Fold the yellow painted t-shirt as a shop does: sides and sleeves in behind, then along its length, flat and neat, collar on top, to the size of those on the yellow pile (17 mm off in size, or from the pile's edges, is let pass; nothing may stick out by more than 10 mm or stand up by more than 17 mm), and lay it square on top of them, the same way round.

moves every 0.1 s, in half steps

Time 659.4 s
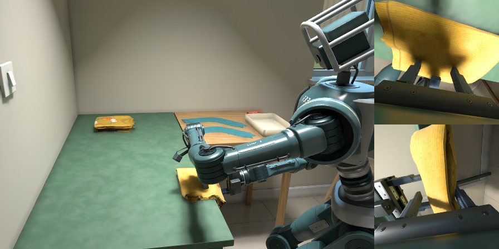C519 R523652518403517482517599503068e640645568 L521651517520598504482500598070e519593440

R512498502
R510500502500500500493
R510500502
R508500501500500500493
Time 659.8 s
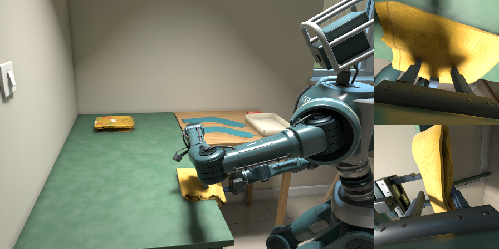C519 R526652518403517482517599503054e642645569 L521651517520598504482500598070e519593440

R506498502
R504498501500500500493
R504498501
R504498501500500500493
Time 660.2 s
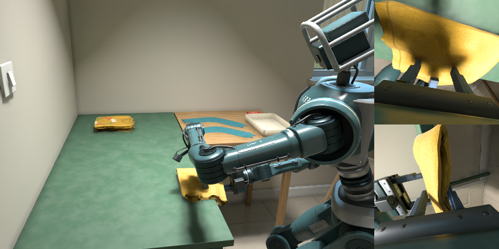C519 R527651519403517482517599503040e644645569 L521651516520598504482500598070e519593440

R502500501
R500500500500500500493
hold
R500500500500500500493
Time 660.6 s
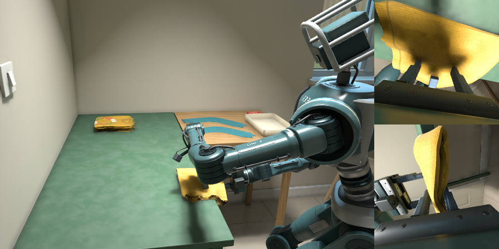C519 R527651519403517482517599503026e644645570 L521651517520598504482500598070e519593440

hold
R500500500501500498497
hold
R500502500500500500500
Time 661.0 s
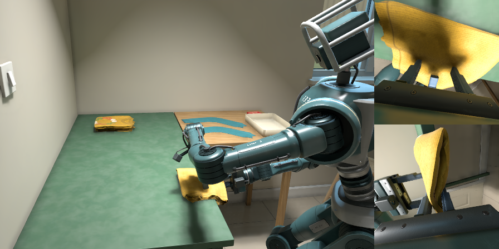C519 R527651519403517482517598504021e643645570 L521651517520598504482500598070e519593440

hold
R500500500500500500493
hold
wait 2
R502502501500500500497
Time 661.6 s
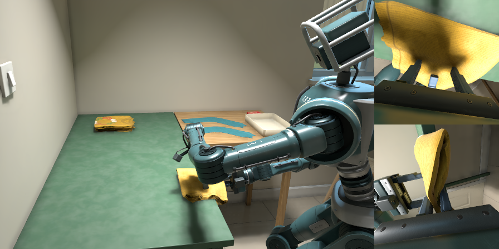C519 R527651519403517482517599503015e644645570 L521651517520598504482500598070e519593440

hold
R500504500499500497495
hold
R502506501501500498496
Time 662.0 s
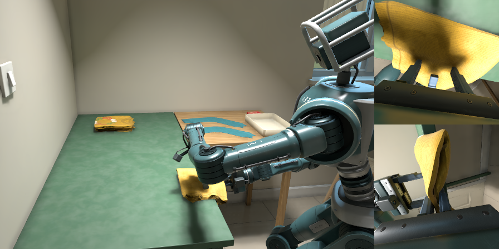C519 R527650519403517482517599503012e644645570 L521651517520598504482500598070e519593440

hold
R502506501501500498496
R502506501501500498504
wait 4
L503502499
L503498499
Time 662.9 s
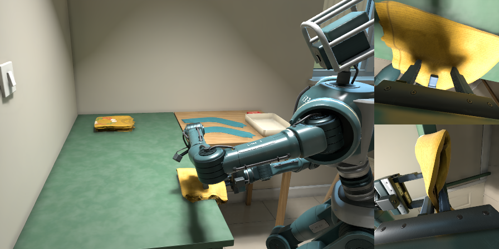C519 R527650519403516482516599503011e644645570 L521651516520598503482500598070e519593440

L501494498
L499488497
L494480498
L493474497e495480496
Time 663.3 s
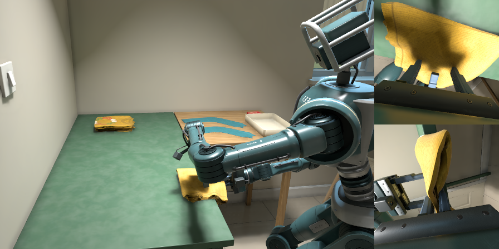C519 R527650519403516482516599503011e644645570 L521649516520598503482500598070e519592440

L491472496
L488468493
L480464484
L473462475499500502500
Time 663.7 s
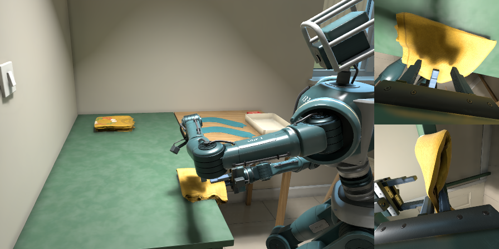C519 R527650519403516482516599503011e644645570 L518642514520598503481500598070e518588438

L466458459500498504500
L462458447498498506500
L463458439498498506500
L470460439497496507500
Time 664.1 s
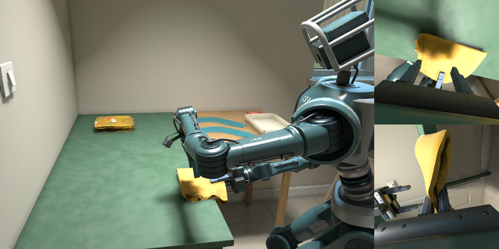C519 R527650519403516482516599503011e644645570 L510633504517599503480500598070e518583429

L478462440497496507500
L488466442498498506500
R500504500500500496500 L494470442498498506500
R500502500500500494500 L497472441498498506500
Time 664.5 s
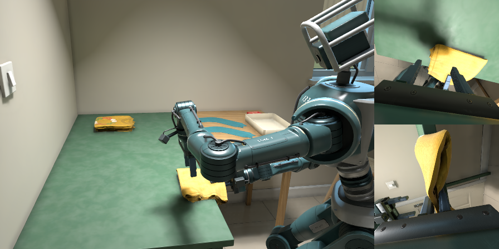C519 R527650519403517482517599503011e643645570 L507625491511599502478501598070e521579418

R499500502502502490500 L499472442500496506500
R499498502502502490500 L500472438498496506500
R499494502502500488500 L503474435498498506500e530480443
R499492502503500486500e468486526 L503476435497498507500e532478444
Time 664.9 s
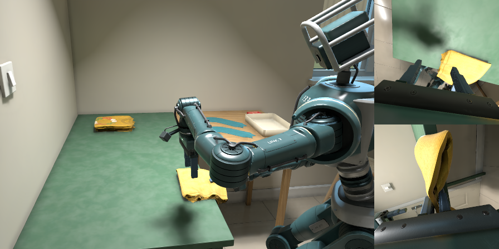C519 R527649519404524483523597504011e640643573 L507619477507600501476500597070e527576406

R496488500504500484500 L505480438497498507500
R496486500502500484500 L506482440498498506500
R496482499503500482500 L507482447499498504500
R496482499503500480500 L506488455499498504500
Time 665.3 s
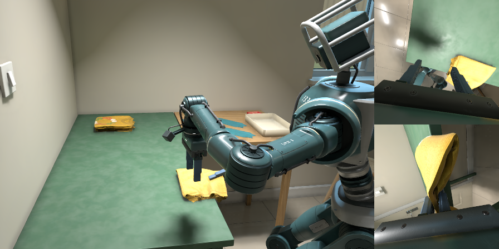C519 R526647519408536483535593506011e632640578 L508614465502600500474500597070e534573396

R494480500504500478500 L504492467
R494480500505500476500 L503496475499500502500
R494480500505500476500 L503498486
R494478498504500478500e446480501
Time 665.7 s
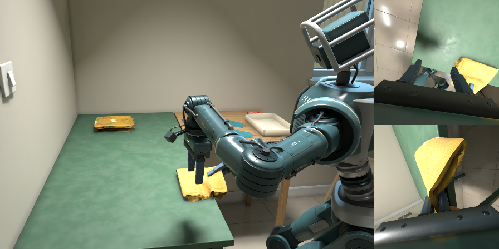C519 R525642519416552484551586510011e622637579 L509613459500600500474500596070e538572391

R492478499503500475500
R492478499503500475500
R492478499505500476500
R492478499505500476500
